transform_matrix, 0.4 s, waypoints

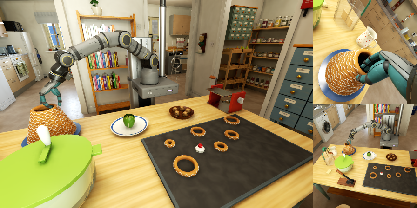R 303 -562 166, -2 10 -99, 17 -98 -10, 22, tips 13 22 105, 18 56 105, 3 57 105. Base. Camera 1023 -360 433, -84 36 -41, 39 92 -1
matrix: 0.985 0.169 -0.016 0.303 0.170 -0.980 0.100 -0.562 0.001 -0.101 -0.995 0.166; gripper: 0.022; thumb: 0.013 0.022 0.105; index: 0.018 0.056 0.105; middle: 0.003 0.057 0.105
base: 0.000 0.000 0.000

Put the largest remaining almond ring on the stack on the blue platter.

matrix: 0.970 0.244 -0.022 0.330 0.245 -0.965 0.098 -0.529 0.002 -0.100 -0.995 0.194
